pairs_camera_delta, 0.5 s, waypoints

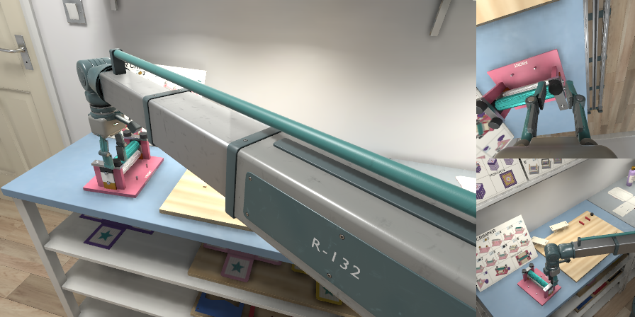R -332 2 767, -4 86 51, -41 45 -79, 35. Base. Camera 529, 5 -85 -52

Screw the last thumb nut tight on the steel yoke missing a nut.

position x=+20 y=-30 z=-15 rotation rx=+0.1 ry=-2.9 rz=-1.8 grip=+9 | base forward=+0 left=+0 turn_left=+0.0
